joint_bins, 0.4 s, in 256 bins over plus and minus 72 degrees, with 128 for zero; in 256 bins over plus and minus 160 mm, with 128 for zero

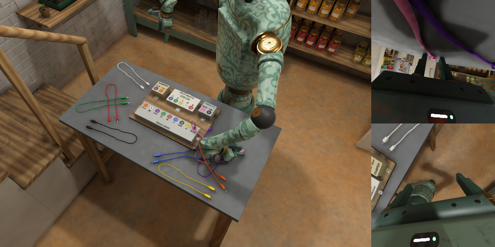R joints 93 76 -92 133 -134 97 -151, 387 -312 198, 21 -1 -98, -1 -100 1, 110. L joints 77 61 -121 84 140 -115 54, 223 454 15, -82 7 -57, -8 -100 0, 30. Torso joints 363. Base. Camera 706 1003 1195, -19 -55 -81, -94 33 0

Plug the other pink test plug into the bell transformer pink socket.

128 128 128 128 128 128 128 255 127 127 128 126 128 128 127 0 128 128 128 128
